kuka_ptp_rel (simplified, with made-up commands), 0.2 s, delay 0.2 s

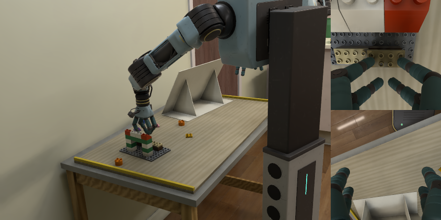R joints 70 82 -84 131 79 -81 -41, 353 -298 1048, 0 0 -100, 0 100 0, 112, tips 19 -66 131, 19 66 131, -19 66 131, -19 -66 131. L joints 48 31 -73 64 -120 69 47, 507 217 834, 0 0 -100, 97 23 0, 35, tips 19 25 131, 19 -25 131, -19 -11 127, -19 12 128. Torso joints 850. Base. Camera -807 1046 1465, 77 -55 -32, -60 -80 -7

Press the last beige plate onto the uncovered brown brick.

L: PTP_REL {A1 -0.21, A2 -0.53, A3 -0.10, A4 -0.99, A5 -0.07, A6 -0.56, A7 -0.31}
L: GRIP(19.8)
L: SET_thumb({thumb_x 0.0, thumb_y 1.0, thumb_z 0.0})
